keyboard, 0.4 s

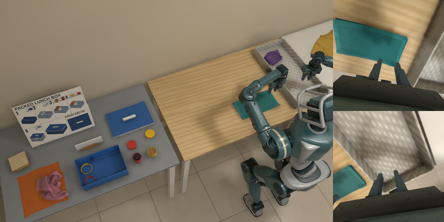R 923 1641 1276, 0 100 0, 100 0 6, 30. L 689 1666 1195, 0 100 -1, 92 0 39, 35. Base. Camera 2601, -1 85 53, 100 1 0

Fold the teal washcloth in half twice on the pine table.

L> d13 f28 w17 j1
